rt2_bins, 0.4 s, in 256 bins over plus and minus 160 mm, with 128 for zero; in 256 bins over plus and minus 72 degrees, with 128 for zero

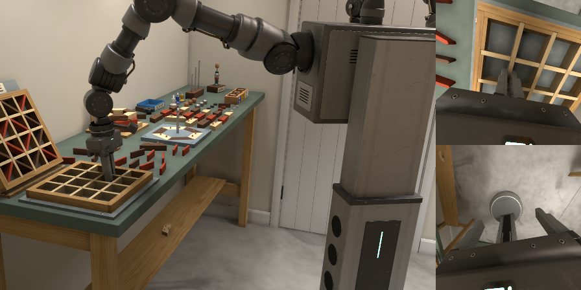R 367 -121 303, 0 0 -100, 0 -100 0, 110. L 30 731 27, -5 -13 -99, -89 45 -1, 7. Base. Camera -1171 665 505, 93 -18 -30, -18 -98 5

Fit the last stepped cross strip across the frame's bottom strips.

0 128 128 128 128 128 128 0 128 128 130 128 128 128 209 128 128 128
